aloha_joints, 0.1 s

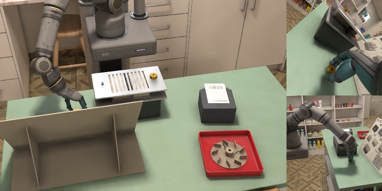R joints 52 52 18 82 26 56 -116, 471 -198 797, 0 0 -100, 50 87 0, 28, tips 13 18 104, 20 59 105, 5 59 105. Torso joints 513. Base. Camera 1567 -180 1748, -75 16 -64, 22 98 0
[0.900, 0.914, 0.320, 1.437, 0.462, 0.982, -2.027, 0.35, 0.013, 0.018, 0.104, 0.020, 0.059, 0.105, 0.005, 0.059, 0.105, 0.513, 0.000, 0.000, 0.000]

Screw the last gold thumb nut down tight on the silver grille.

[0.898, 0.921, 0.320, 1.433, 0.461, 0.978, -2.029, 0.11, 0.013, 0.022, 0.104, 0.020, 0.053, 0.105, 0.005, 0.054, 0.105, 0.513, 0.000, 0.000, 0.000]
